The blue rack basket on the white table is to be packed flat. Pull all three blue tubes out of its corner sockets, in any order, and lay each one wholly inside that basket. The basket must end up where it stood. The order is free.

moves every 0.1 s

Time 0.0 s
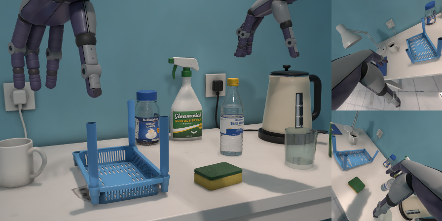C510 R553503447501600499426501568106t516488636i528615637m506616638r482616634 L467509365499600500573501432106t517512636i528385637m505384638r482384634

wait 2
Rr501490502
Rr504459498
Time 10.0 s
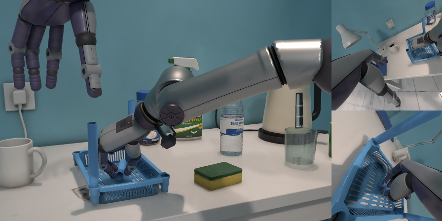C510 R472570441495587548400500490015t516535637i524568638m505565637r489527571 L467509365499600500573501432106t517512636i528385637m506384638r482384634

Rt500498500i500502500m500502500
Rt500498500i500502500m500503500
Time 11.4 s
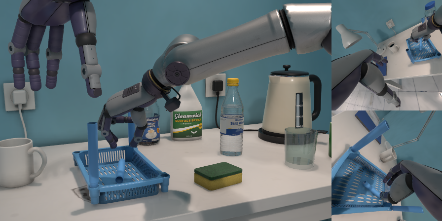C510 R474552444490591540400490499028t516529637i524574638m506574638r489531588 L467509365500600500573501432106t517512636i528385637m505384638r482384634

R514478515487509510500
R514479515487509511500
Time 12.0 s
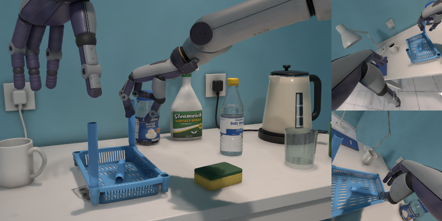C510 R482538453474595515408471525028t516529637i524574638m505574638r489531588 L467509365500600500573501432106t517512636i528385637m505384638r482384634

R512484514487509510500
R510486514487509510500
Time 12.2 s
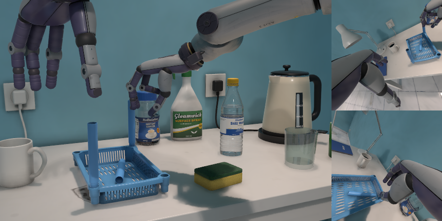C510 R485535456467594507412467535028t516529637i524574638m505574638r489531588 L467509365500600500573501432106t517512636i528385637m506384638r482384634

R509488514487509510500
R508490514487509510500
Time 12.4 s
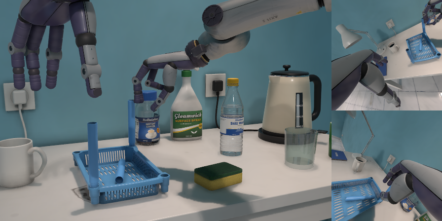C510 R486532459460592501418464544028t516529637i524574638m506574638r489531588 L467509365500600500573501432106t517512636i528385637m505384638r482384634

R508492513487509510500
R507495513487509510500
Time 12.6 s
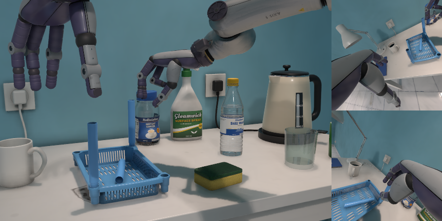C510 R488530461453588495424463554028t516529637i524574638m505574638r489531588 L467509365500600500573501432106t517512636i528385637m506384638r482384634

R505496513487509511500
R504498513487509511500
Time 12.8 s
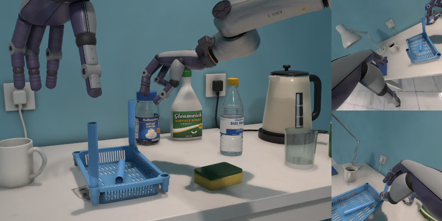C510 R489529464446583489431463563028t516529637i524574638m506574638r489531588 L467509365500600500573501432106t517512636i528385637m506384638r482384634

R503499512487509510500
R502502512487509510500
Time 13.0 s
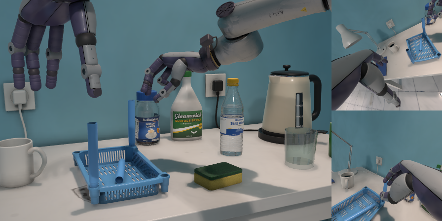C510 R489528467439578485439465571028t516529637i524574638m505574638r489531588 L467509365499600500573501432106t517512636i528385637m506384638r482384634

R500504511487508510500
R500507511487509511500
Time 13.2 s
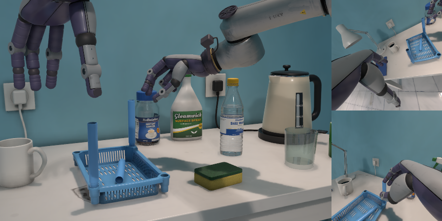C510 R489529469432571482447468578028t516529637i524574638m505574638r489531588 L467509365499600500573501432106t517512636i528385637m506384638r482384634

R499508510487509511500
R499508511487509511500
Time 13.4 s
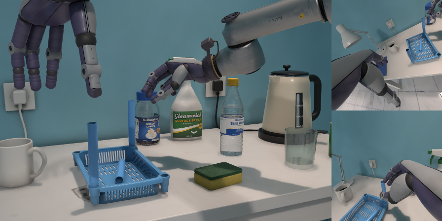C510 R488530471425563481455473585028t516529637i524574638m506574638r489531588 L467509365499600500573501432106t517512636i528385637m505384638r482384634

R497508510487509510500
R497508510487509510500
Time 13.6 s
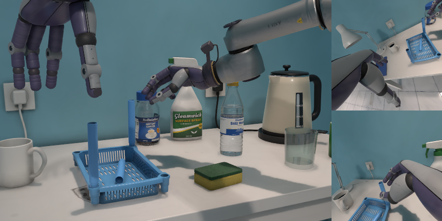C510 R487532474419555480463478590028t516529637i524574638m505574638r489531588 L467509365499600500573501432106t517512636i528385637m506384638r482384634

R498509510487509510500
R498509510488509510500
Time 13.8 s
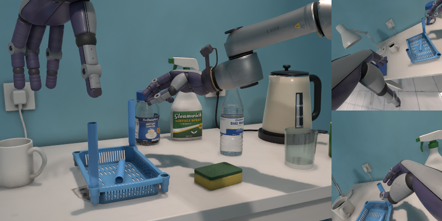C510 R487533476414547481471485595028t516529637i524574638m505574638r489531588 L467509365499600500573501432106t517512636i528385637m505384638r482384634

R498508509490508509500
R498506507492506507500
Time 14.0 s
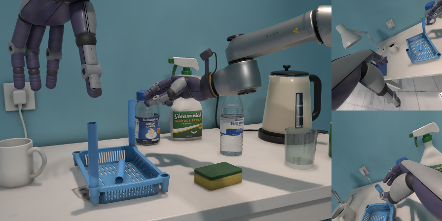C510 R486535478410540483478491597028t516529637i524574638m506574638r489531588 L467509365499600500573501432106t517512636i528385637m506384638r482384634

R498503505494504505500
R499502503496502503500
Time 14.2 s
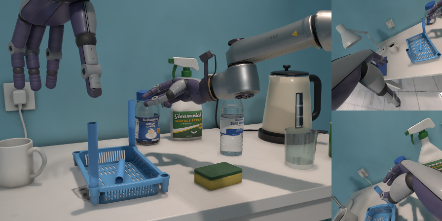C510 R485535479408535484481495598028t516529637i524574638m505574638r489531588 L467509365499600500573501432106t517512636i528385637m506384638r482384634

hold
hold
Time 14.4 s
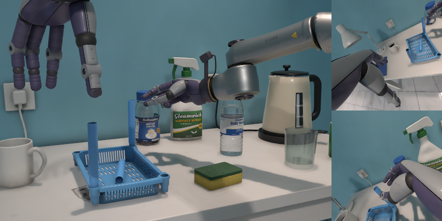C510 R485535479407534484482497598028t516529637i524574638m505574638r489531588 L467509365499600500573501432106t517512636i528385637m506384638r482384634

hold
R493503498t501499500i500502500m500502500
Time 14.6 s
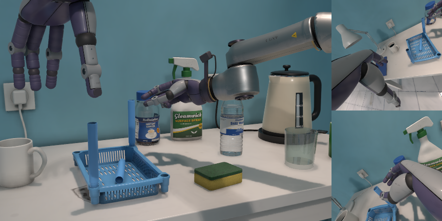C510 R485535479407534484482497598028t516529637i524574638m506574638r489531588 L467509365499600500573501432106t517512636i528385637m505384638r482384634

R486506496
R482508495m500501500
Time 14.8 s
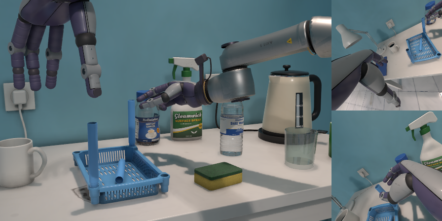C510 R482537478407534484482497598031t517528637i525575638m506575638r489531588 L467509365499600500573501432106t517512636i528385637m505384638r482384634

R483507497
R485506497
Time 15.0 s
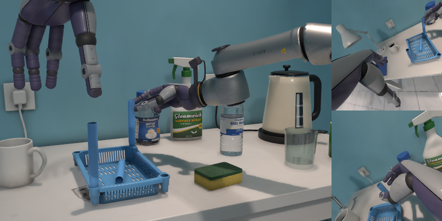C510 R478539477408534483481497598031t517528637i525576638m506575638r489531588 L467509365499600500573501432106t517512636i528385637m506384638r482384634

R489504498
R494502500
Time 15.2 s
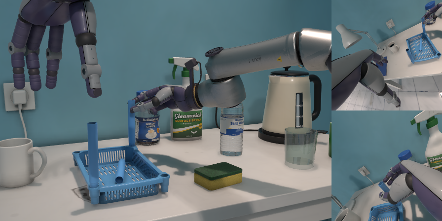C510 R476540477408534484481497598031t517528637i525576638m505575638r489531588 L467509365499600500573501432106t517512636i528385637m506384638r482384634

hold
hold
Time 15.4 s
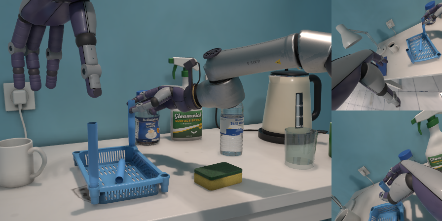C510 R476540477407534484482496598031t517528637i525576638m506575638r489531588 L467509365499600500573501432106t517512636i528385637m505384638r482384634

hold
Rt500504500i500497500m500497500
Rt500506500i499494500m500492500
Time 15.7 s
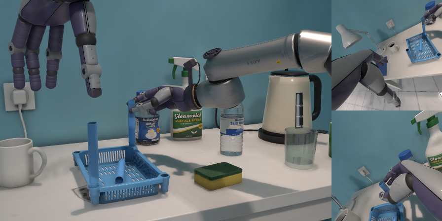C510 R476540477407534484482496598030t517529637i525575638m506575638r489531588 L467509365499600500573501432106t517512636i528385637m506384638r482384634

Rt500506500m500495500
Rt500505500i499494500m500495500
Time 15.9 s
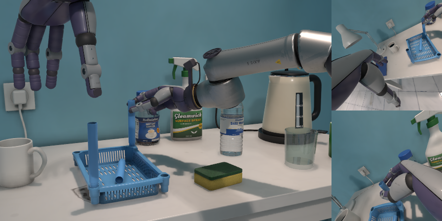C510 R476540477407534484482496598020t517533637i524571638m505569638r489531588 L467509365499600500573501432106t517512636i528385637m505384638r482384634

Rt500501500i500499500m500499500
Rt500505498i500497499m500497499r500499498
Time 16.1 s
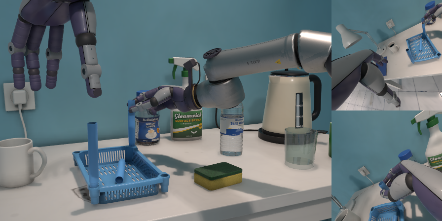C510 R476540477407534484482496598017t517535637i524569638m505568638r489531588 L467509365499600500573501432106t517512636i528385637m506384638r482384634

Rt500509497i500495498m500495498r500498495
Rt500510497i500494498m500494498
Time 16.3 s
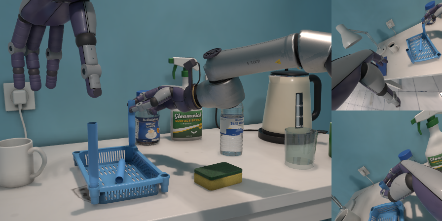C510 R476540477407534484482496598016t517536636i524568638m506568638r489530587 L467509365499600500573501432106t517512636i528385637m505384638r482384634

Rr500499495
R500498500t501509498r500499495
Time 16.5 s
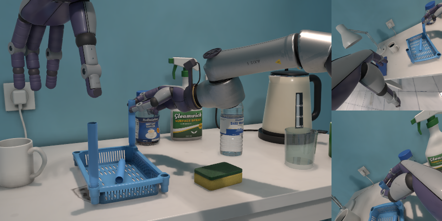C510 R476540477407534484482496598014t517537636i524567637m505567637r489529584 L467509365499600500573501432106t517512636i528385637m505384638r482384634

R500496500r500499495
R500493499m500496498r500499495
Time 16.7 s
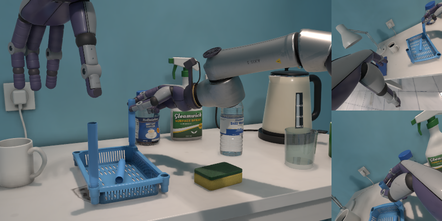C510 R476539477407534484482496598014t517537636i524567637m505566637r489528580 L467509365499600500573501432106t517512636i528385637m505384638r482384634

R500491499r500499495
R500488500r500499495
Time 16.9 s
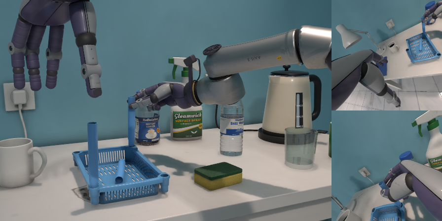C510 R476537477407534484482496598014t517537637i524567637m505566637r489528576 L467509365499600500573501432106t517512636i528385637m506384638r482384634

R500489500r500500495
R500492500
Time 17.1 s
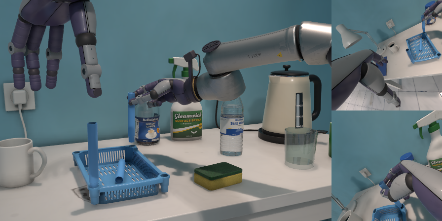C510 R476534477407534484482497598014t517537637i524567637m506566637r489527573 L467509365499600500573501432106t517512636i528385637m505384638r482384634

hold
R500500500
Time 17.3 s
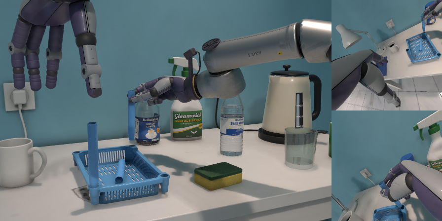C510 R476534477407534484482496598014t517537637i524567637m505566637r489528572 L467509365499600500573501432106t517512636i528385637m505384638r482384634

hold
R500500500501500500500
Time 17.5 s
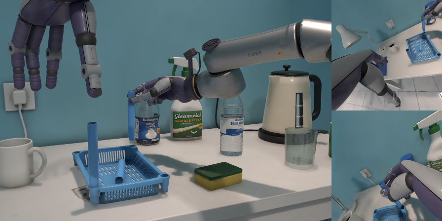C510 R476534477407534484482496598014t517537637i524567637m505566637r489528572 L467509365499600500573501432106t517512636i528385637m505384638r482384634

R500499497503498499500
R499498494506496498500
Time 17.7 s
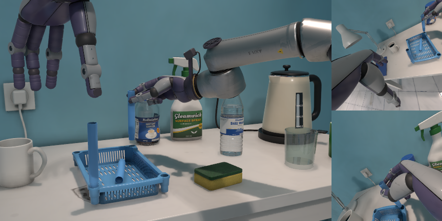C510 R476533476408536484480493598014t517537637i524567637m506566637r489528572 L467509365499600500573501432106t517512636i528385637m505384638r482384634

R498497491509494496500
R497496488512492494500
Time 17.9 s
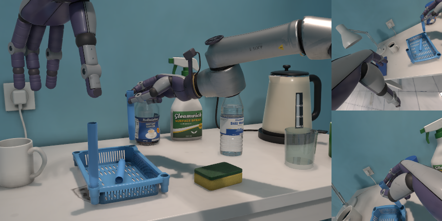C510 R475533474410540482475487596014t517537637i524567637m506566637r489528572 L467509365499600500573501432106t517512636i528385637m505384638r482384634

R497495485514490494500
R496495484514490493500
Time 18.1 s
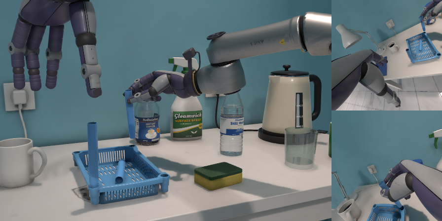C510 R475532470414546480467478592014t517537637i524567637m506566637r489528572 L467509365499600500573501432106t517512636i528385637m506384638r482384634

R497495484515490493500
R496494483515489493500
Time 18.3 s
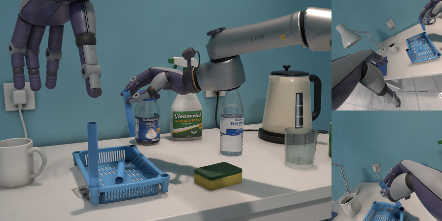C510 R474531467418553480459469586014t517537637i524567637m505566637r489528572 L467509365499600500573500432106t517512636i528385637m506384638r482384634

R497495484515489493500
R496497483515489493500
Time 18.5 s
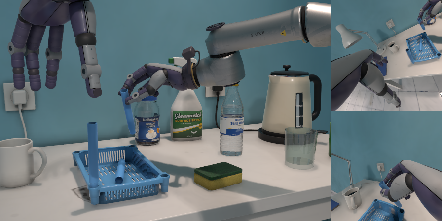C510 R474530463423560479450462578014t517537637i524567637m506566637r489528572 L467509365499600500573500432106t517512636i528385637m506384638r482384634

R497499484514490494500
R496500483514490494500
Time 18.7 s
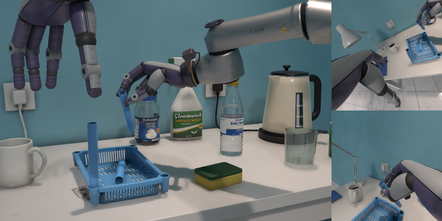C510 R473531459427565480443456569014t517537637i524567637m506566637r489528572 L467509365499600500573500432106t517512636i528385637m506384638r482384634

R496501483515490493500
R496504482515489493500
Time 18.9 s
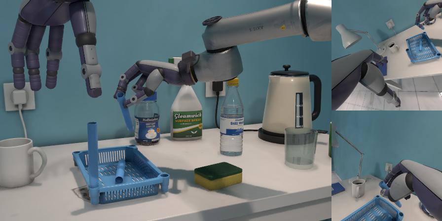C510 R473531456431570482437453562014t517537637i524567637m506566637r489528572 L467509365499600500573500432106t517512636i528385637m506384638r482384634

R496506483515490493500
R496509483515490493500
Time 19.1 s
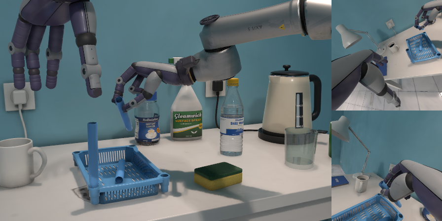C510 R472533453436575485430450551014t517537637i524567637m505566637r489528572 L467509365499600500573500432106t517512636i528385637m505384638r482384634

R496509482515490493500
R496512483514490493500
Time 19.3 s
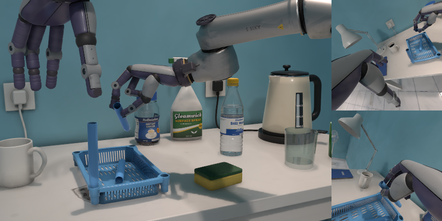C510 R471535448442581491422448536014t517537637i524567637m506566637r489528572 L467509365499600500573501432106t517512636i528385637m506384638r482384634

R496514482515490493500
R496516483515490493500
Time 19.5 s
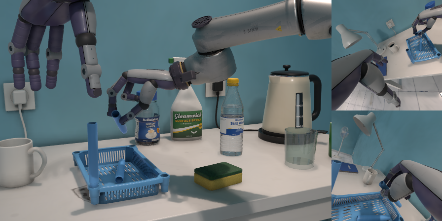C510 R471539444446584496417449524014t517537637i524567637m506566637r489528572 L467509365499600500573501432106t517512636i528385637m506384638r482384634

R496516483514490493500
R496519483515490493500
